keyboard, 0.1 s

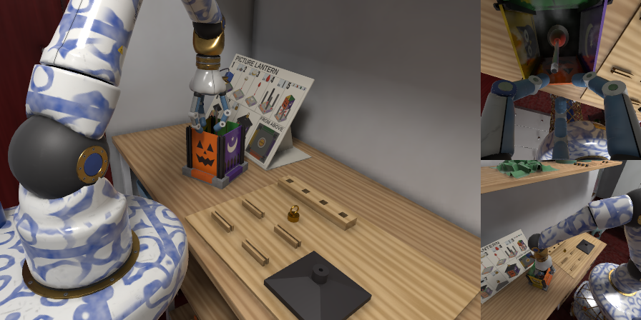R -74 331 822, -2 100 -4, 44 -3 -90, 37, tips 0 -27 146, 23 13 146, -23 13 146. Base. Camera 496, 2 46 89, 100 -5 0

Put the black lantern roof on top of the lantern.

> d9 r3 s14 i1 q2 l1 z3
